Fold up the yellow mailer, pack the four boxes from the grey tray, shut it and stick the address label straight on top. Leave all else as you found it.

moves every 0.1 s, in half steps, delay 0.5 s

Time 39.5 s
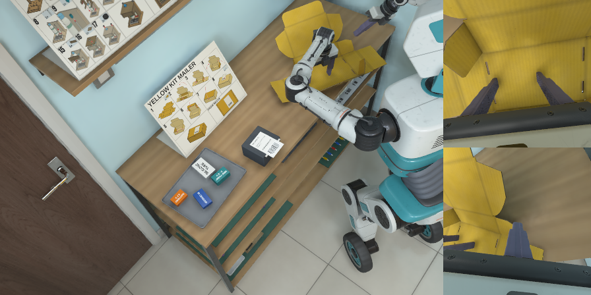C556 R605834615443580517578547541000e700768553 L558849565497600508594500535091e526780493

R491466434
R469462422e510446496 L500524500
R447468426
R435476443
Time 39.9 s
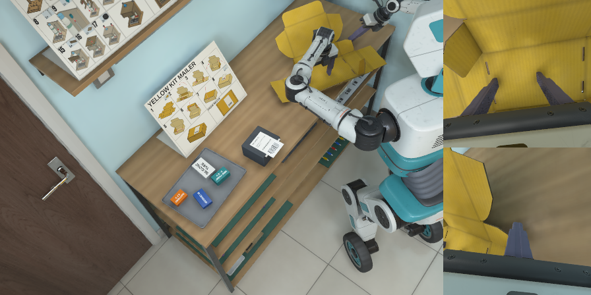C556 R601845616443580518578546541000e693776554 L558849565497600508594500535091e526780493

R430488457
R436498473
R450508488e454498500
R472510498
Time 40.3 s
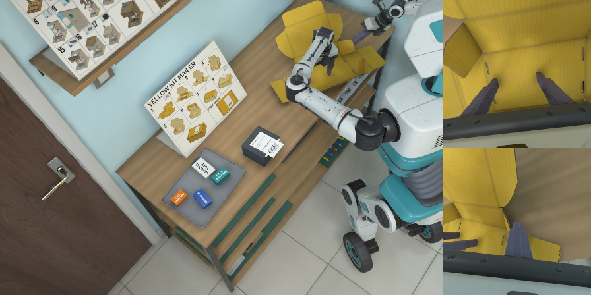C556 R598838602443580519579546541000e699767553 L558849565497600508594500535091e526780493

hold
hold
hold
hold
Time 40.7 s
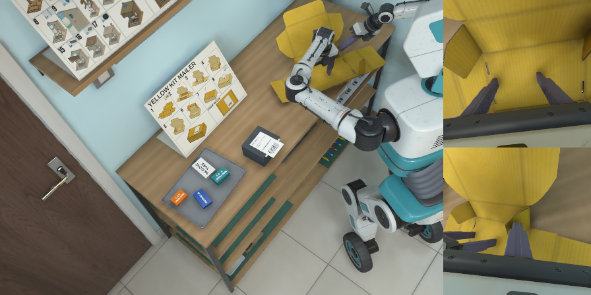C556 R584835593443580519579546541000e690762553 L558849565497600508594500535091e526780493

R500504504
R500506504
hold
hold
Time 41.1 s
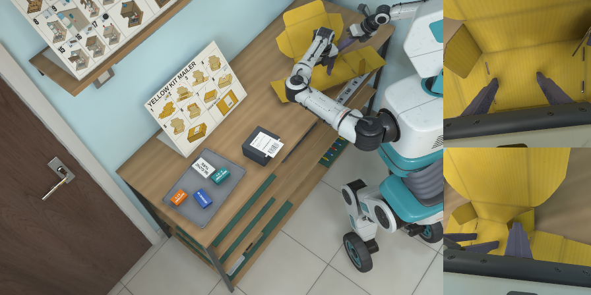C556 R582836593443580519579546541000e687762552 L558849565497600508594500535091e526780493

hold
R514498504
R534492506
R554484510
R568480511498500498500
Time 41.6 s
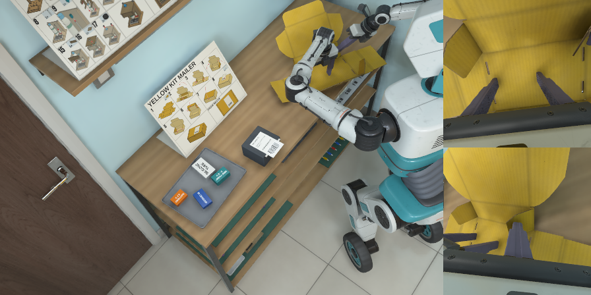C556 R582836593443580519578546541000e687762552 L558849565497600508594500535091e526780493

R582480507496500488500e554478490
R594490499492500474500e538470488
R610516497486500458500e512474492
R622542497480500446500e484482498
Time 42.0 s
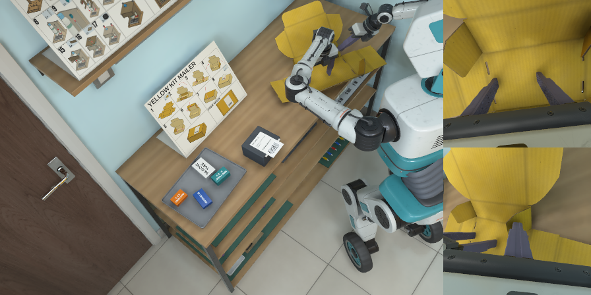C556 R586835594443580519578546541000e691761552 L558849565497600508594500535091e526780493

R620550497479500442500
R610546497482500444500
R582534497486500456500
R552522500492500472500
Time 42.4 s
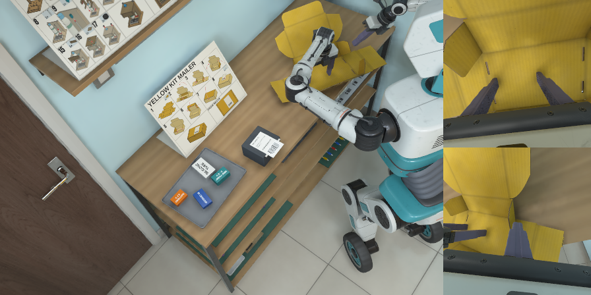C556 R603831595450585517582540540000e702757551 L558849565497600508594500535091e526780493

R526512502496500486500
hold
hold
hold
